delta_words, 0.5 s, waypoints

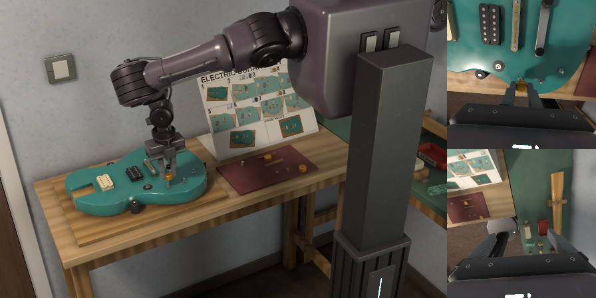R 487 636 1671, 0 100 0, 93 0 37, 110. L -200 931 1380, 0 100 0, 89 0 45, 24. Base. Camera 1045, -2 52 85, 100 3 0

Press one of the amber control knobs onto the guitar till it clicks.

R right 1 tipaway 0 L left 4 down 4 near 3 tipaway 0 close 24 B500500500
